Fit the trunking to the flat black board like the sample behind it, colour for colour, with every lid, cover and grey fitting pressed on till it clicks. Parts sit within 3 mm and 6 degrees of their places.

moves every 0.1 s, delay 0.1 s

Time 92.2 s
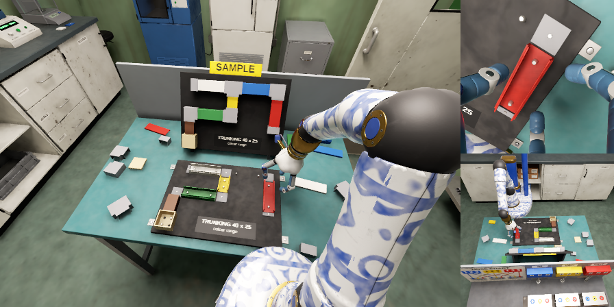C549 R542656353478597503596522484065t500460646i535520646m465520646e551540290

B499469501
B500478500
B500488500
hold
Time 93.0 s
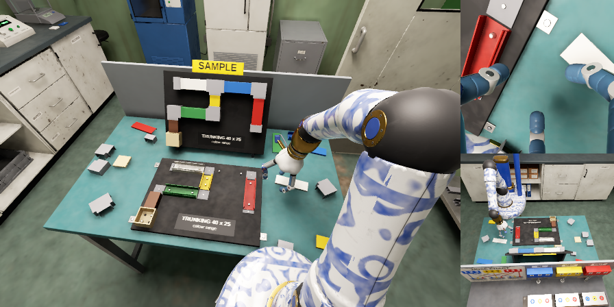C549 R542656352478597503596522484065t500460646i535520646m465520646e551540290

hold
R509500505500503500500t500505500i496497500m504498500
R519500510500506500500
R527501515500508500500
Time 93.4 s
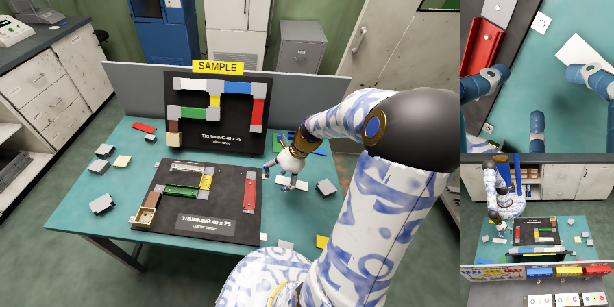C549 R545656354478597504596522481060t500462646i533519646m466519646e552540290

R531504517501509500500t500502500i497498500m503498500
R525513514501508500500t500505499i493496499m507496499
R516520508500505500500t500501500i499499500m501500500
R507520504t500499500i501501500
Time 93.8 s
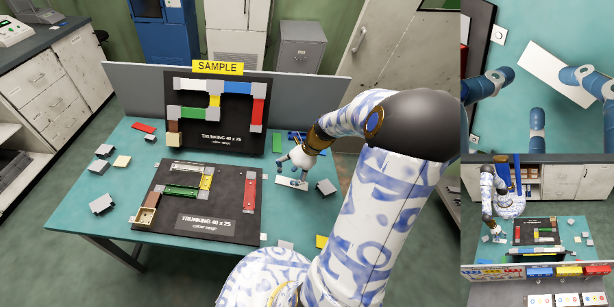C549 R556660360478597507593523470049t500467646i528516646m472516646e556543295

R502515501
R500508500
hold
hold
